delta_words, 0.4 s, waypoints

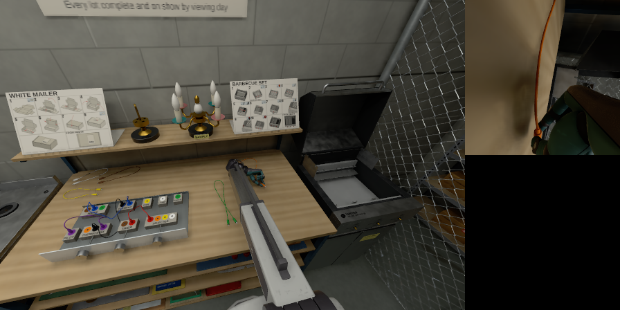R 192 801 729, 57 56 -60, 75 -5 66, 0, tips 14 36 121, 16 59 122, 6 32 75, -8 28 69, -16 31 59. Base. Camera 825, 0 61 79, 100 0 0

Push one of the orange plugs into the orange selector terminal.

R up 4 tipaway 0t501505499i500497499m500501501r500501498l500500502 B500500500
